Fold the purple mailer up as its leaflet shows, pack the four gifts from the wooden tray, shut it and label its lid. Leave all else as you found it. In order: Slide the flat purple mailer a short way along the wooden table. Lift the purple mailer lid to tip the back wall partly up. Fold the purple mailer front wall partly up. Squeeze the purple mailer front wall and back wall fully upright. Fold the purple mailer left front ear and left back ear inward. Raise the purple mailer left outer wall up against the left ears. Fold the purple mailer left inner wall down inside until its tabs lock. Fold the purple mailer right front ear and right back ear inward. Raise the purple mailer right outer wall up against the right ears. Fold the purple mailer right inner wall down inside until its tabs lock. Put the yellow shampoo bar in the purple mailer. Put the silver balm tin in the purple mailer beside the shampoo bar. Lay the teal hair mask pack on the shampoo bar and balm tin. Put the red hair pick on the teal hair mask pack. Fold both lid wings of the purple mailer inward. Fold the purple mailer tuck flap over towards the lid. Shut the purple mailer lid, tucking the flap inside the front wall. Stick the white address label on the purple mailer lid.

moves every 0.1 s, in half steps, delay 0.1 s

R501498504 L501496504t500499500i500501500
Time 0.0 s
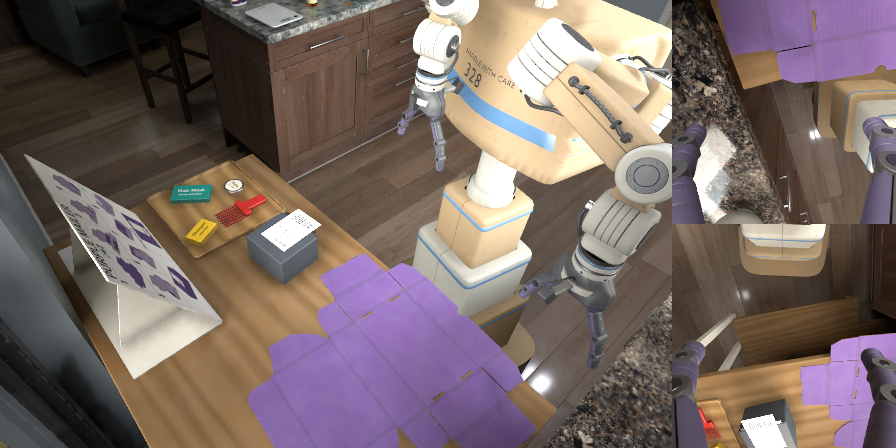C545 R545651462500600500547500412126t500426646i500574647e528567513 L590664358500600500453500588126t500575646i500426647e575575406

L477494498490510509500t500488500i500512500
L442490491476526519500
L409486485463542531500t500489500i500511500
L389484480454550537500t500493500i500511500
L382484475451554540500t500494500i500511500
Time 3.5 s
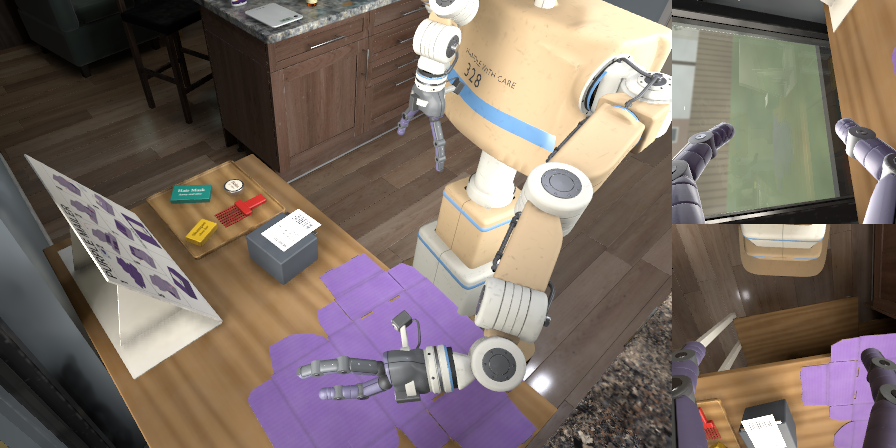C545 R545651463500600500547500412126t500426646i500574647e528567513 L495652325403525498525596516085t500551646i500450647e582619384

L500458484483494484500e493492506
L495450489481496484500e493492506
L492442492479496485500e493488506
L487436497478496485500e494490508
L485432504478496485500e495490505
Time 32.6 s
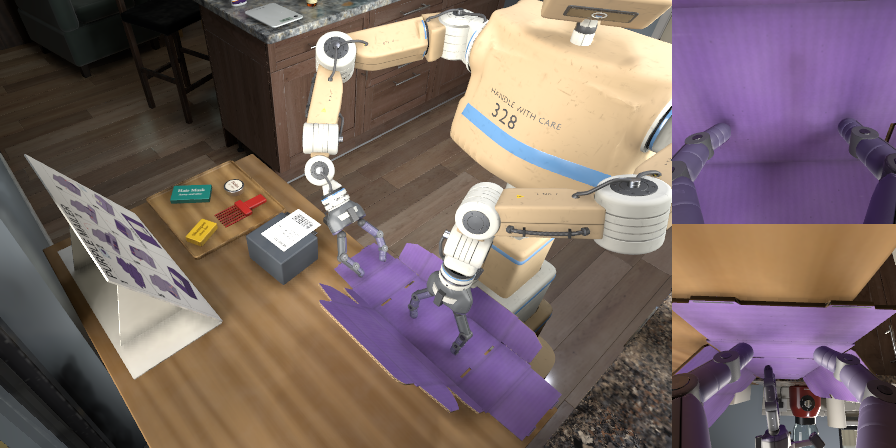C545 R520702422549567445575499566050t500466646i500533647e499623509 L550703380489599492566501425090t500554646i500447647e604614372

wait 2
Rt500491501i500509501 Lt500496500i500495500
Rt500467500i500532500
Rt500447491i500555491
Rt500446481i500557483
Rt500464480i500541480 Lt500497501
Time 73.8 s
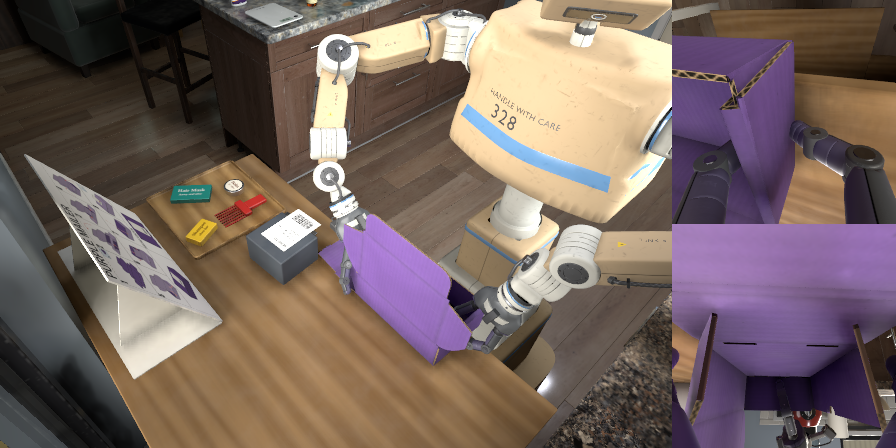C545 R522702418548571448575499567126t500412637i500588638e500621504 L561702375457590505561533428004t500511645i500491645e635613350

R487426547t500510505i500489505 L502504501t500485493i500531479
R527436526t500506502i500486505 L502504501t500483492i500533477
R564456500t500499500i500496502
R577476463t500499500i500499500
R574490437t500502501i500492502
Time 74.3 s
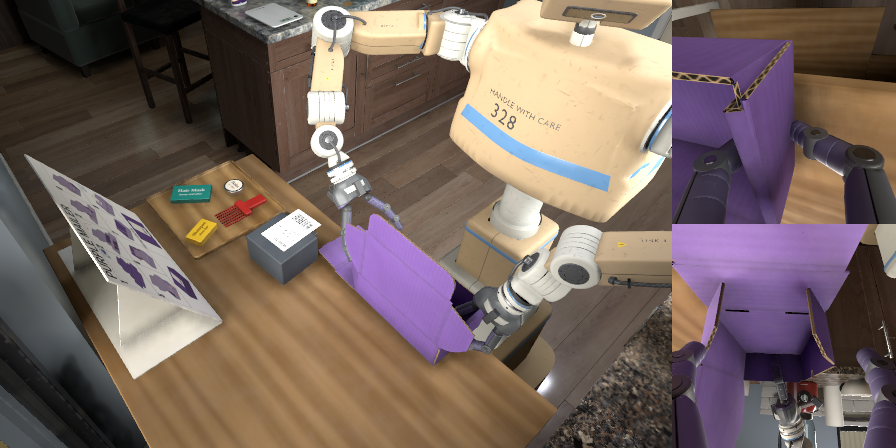C545 R524687426546571447576500566126t500426645i500570648e497612516 L561702375457590505561533428004t500511645i500491645e635613350

R568498422t500506502i500489503
R564500421t500502500i500502499
R559508425i500507498e528510416
R552514430
R542516441
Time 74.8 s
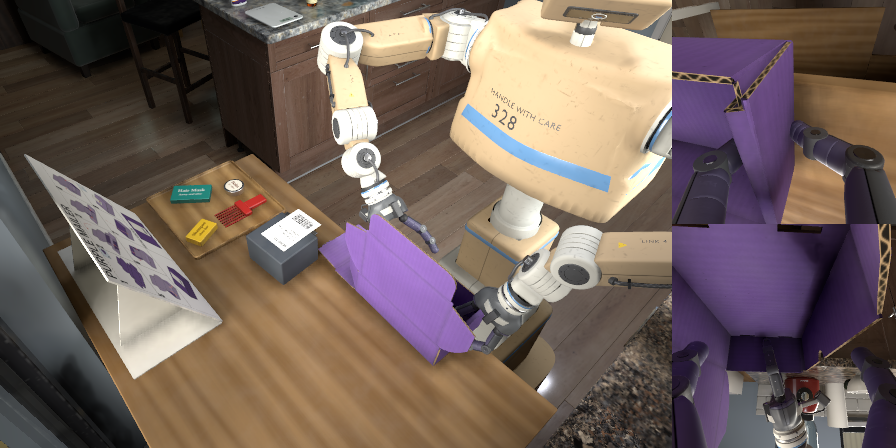C545 R541687408547571447575499566123t500428646i500568648e502614497 L561702375457590505561533428003t500511645i500491645e635613350

R531516455
R523512469
R517508477
R510502489 Lt500484493i500533476
hold
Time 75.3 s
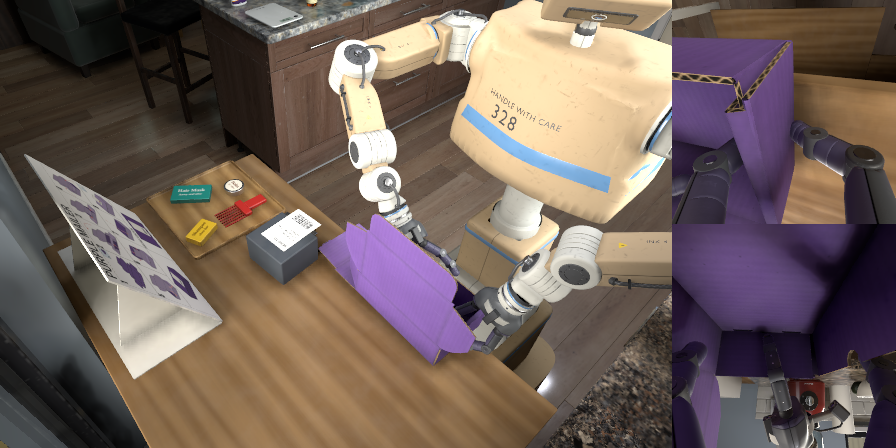C545 R549691396547571447575500566126t500427646i500571647e509618485 L561702375457590505561533428003t500511645i500491645e635613350

hold
hold
hold
hold
R497498505
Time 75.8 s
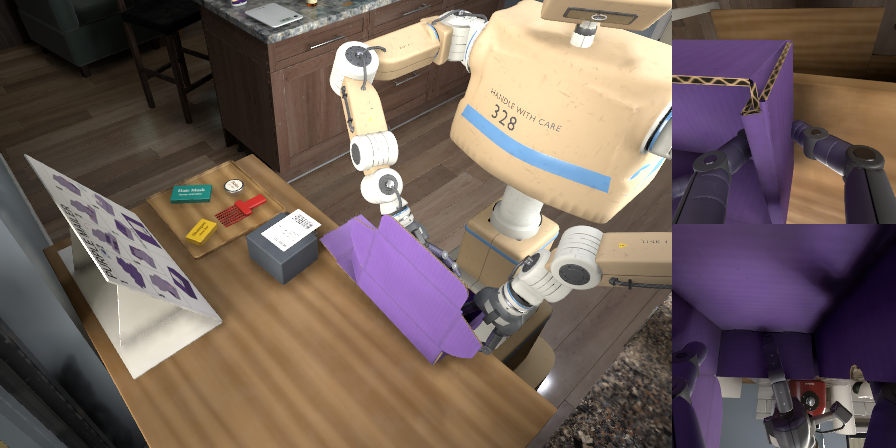C545 R549691395547571447575500566126t500427646i500571647e509618484 L561702375457590505561533428003t500512645i500492644e635613350

hold
hold
R501498502
hold
hold
L501504504492500494500
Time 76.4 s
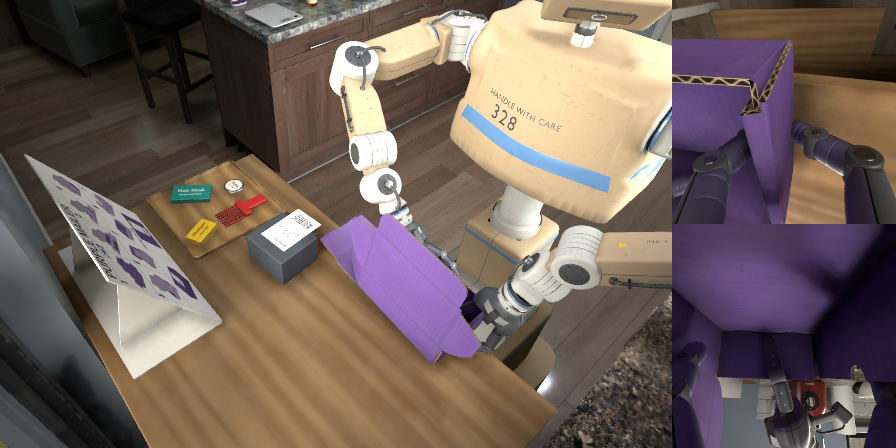C545 R549691395547571447575500566126t500427646i500572647e509618485 L561702375457590505561533428003t500512645i500492644e635613350

L500502506483498484500
L500502506478498479500
L500502506478498481500i500533476
L501502504484500488500e450484532
hold
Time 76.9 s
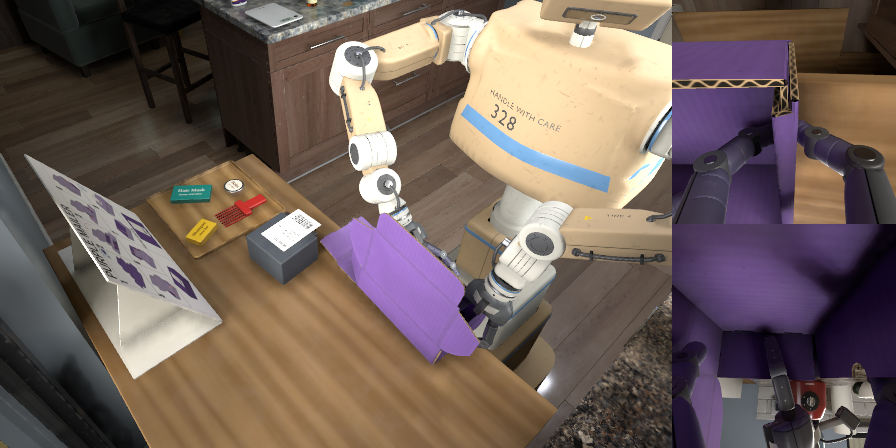C545 R549691395547571447575500566126t500427646i500572647e509618485 L560703375469595491565514425003t500513646i500494643e623609356

L504502501498500499500
hold
hold
hold
L502502501494500493500
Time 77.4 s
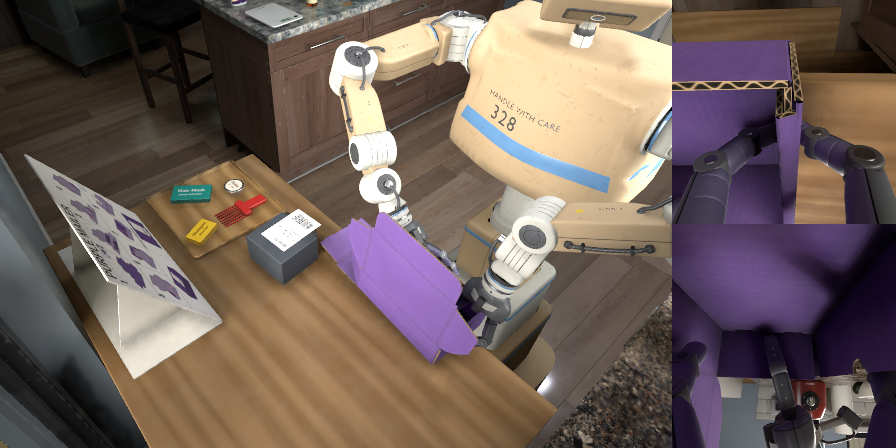C545 R549691395547571447575500566126t500427646i500572647e509618485 L560703375470595489565512425003t500513646i500494643e620608358

L502504501487502489500
L502504501484504486500
L502504501484502486500
L502504501
hold
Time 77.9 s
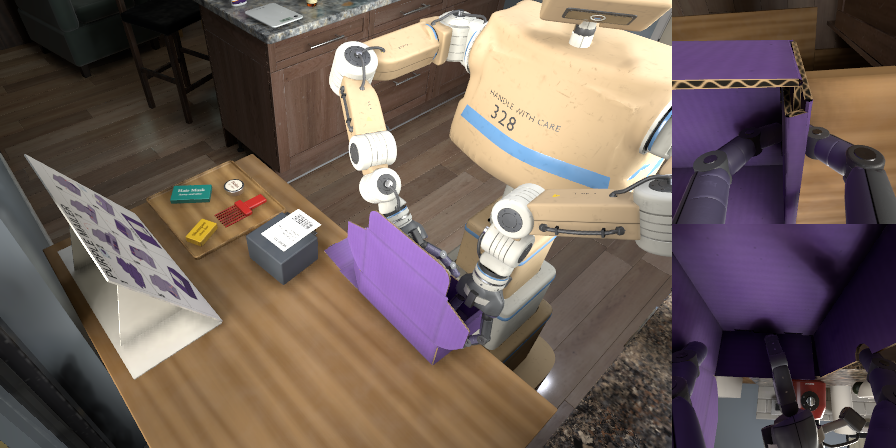C545 R549691396547571447575500566126t500427646i500572647e509618485 L560703375479596479564497423003t500513646i500494642e613606364

Lt500481491i500530478
hold
hold
R522498480500504500500 Lt500483493i500529480
R539498459500506500500 Lt500485494i500525483
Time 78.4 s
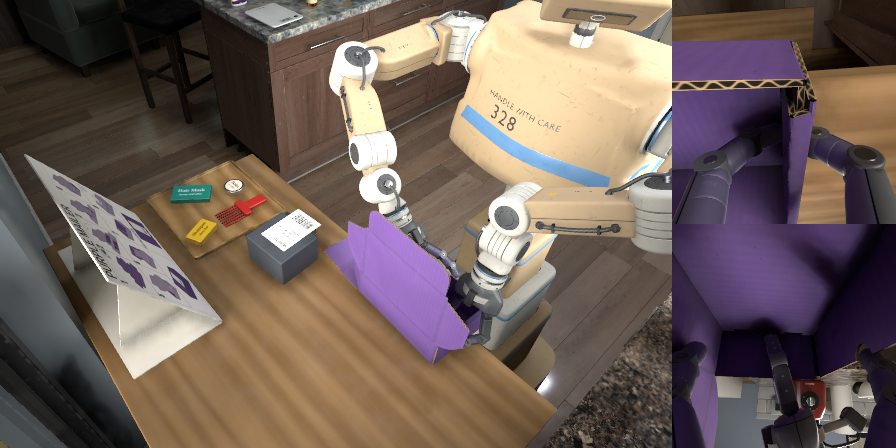C545 R549691395546571447576500566126t500427646i500572647e509618485 L560703375480595478564497424003t500513646i500494642e612606365

R547498450501506502500 Lt500487495i500523487
R542496454501506502500 Lt500488495i500520488
R527496460498506501500 Li500519490
R509498471 Lt500489496i500518491
R502498485 Li500517491
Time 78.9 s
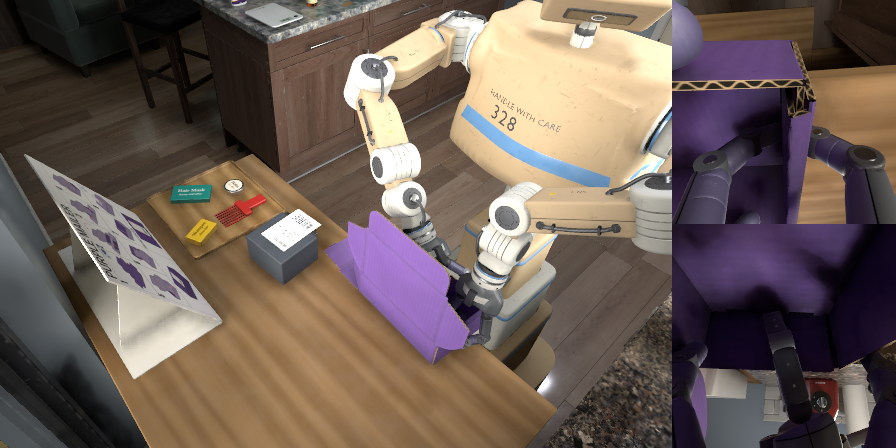C545 R558691383544571445579500562126t500427646i500572647e517620475 L560703375479595479564497424003t500514646i500494643e612606365

Lt500490496
Li500516491
Li500516492
hold
Rt500499500i500498501
Lt500488495i500519490
R500496500i500497501 Lt500480491i500528483
R498498501 Lt500479490i500529481
